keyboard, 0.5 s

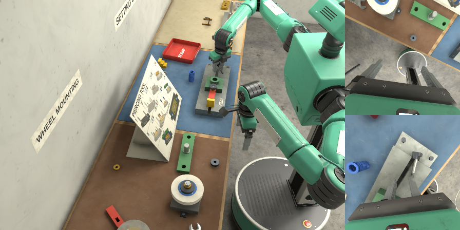R 247 1097 1461, -3 100 9, 88 -2 48, 34. L 262 931 828, 0 100 0, -5 0 100, 110. Base. Camera 2056, 0 71 71, 100 0 0

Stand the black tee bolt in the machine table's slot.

R> d13 r4 w23 i15 e11 j5
